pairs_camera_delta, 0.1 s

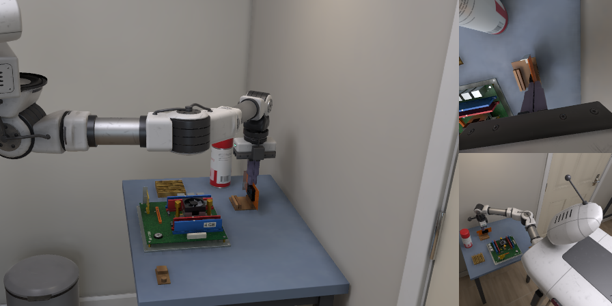R 64 76 1605, -5 93 36, 97 -3 23, 0. Base. Camera 725, 6 -93 -36

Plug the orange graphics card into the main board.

position x=+2 y=-33 z=-13 rotation rx=+0.0 ry=+0.0 rz=+0.1 grip=-1 | base forward=+0 left=+0 turn_left=+0.0
